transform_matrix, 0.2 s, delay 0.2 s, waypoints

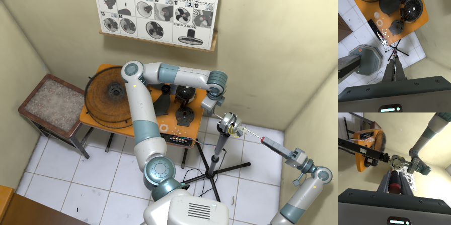R 562 177 980, -38 92 0, -18 -7 98, 29. L 440 420 987, 0 0 -100, 92 38 0, 7. Base. Camera -14 -29 2259, 21 39 -90, 85 -52 -3
right matrix: -0.907 -0.177 -0.383 0.562 -0.376 -0.071 0.924 0.177 -0.190 0.982 -0.003 0.980; gripper: 0.029
left matrix: -0.383 0.924 0.000 0.440 0.924 0.383 0.001 0.420 0.000 0.000 -1.000 0.987; gripper: 0.007
base: 0.000 0.000 0.000

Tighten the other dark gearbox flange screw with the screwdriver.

right matrix: -0.907 -0.172 -0.383 0.561 -0.377 -0.072 0.924 0.184 -0.187 0.982 0.000 0.980; gripper: 0.019
left matrix: -0.384 0.923 -0.006 0.441 0.923 0.384 0.001 0.419 0.003 -0.005 -1.000 0.988; gripper: 0.000
